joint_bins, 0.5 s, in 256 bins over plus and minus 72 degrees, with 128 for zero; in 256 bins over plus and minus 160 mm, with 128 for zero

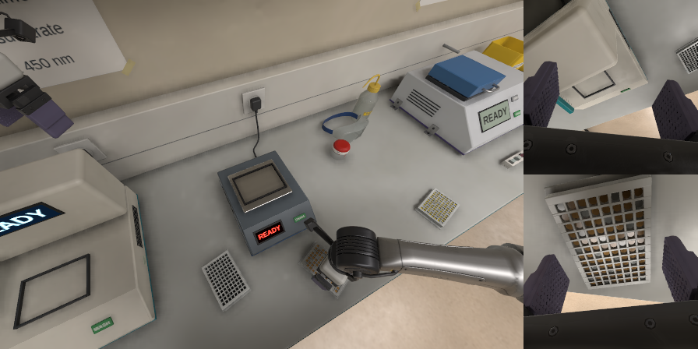R joints 87 39 -110 130 -106 75 -149, 359 -132 41, 0 0 -100, 89 -46 0, 94. L joints 0 117 16 108 120 -96 23, 378 463 380, 0 0 -100, 0 -100 0, 94. Torso joints 353. Base. Camera 228 19 609, 53 15 -84, 27 -96 0

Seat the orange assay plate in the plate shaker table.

125 127 126 126 124 126 128 255 128 128 128 128 128 128 128 255 128 128 128 128
